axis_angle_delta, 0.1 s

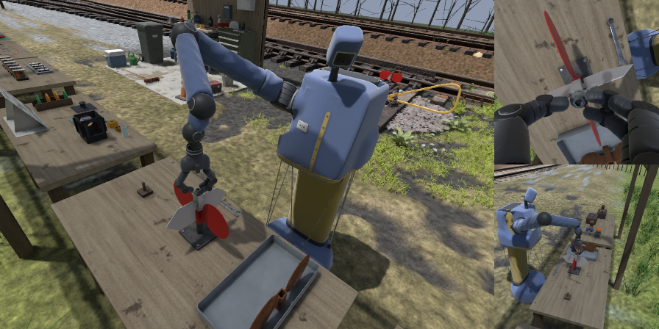R 726 -159 260, 0 0 -100, -90 44 0, 23, tips 0 -23 158, 15 22 160, -15 22 160. Base. Camera 1203 503 945, -63 -54 -56, -68 73 6

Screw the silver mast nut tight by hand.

position: 0.1 0.1 0.0; rotation: 0.00 0.00 1.00 25.5; gripper: 2.3; thumb: 0.0 0.1 0.0; index: 0.0 0.0 0.0; middle: 0.0 0.1 0.0
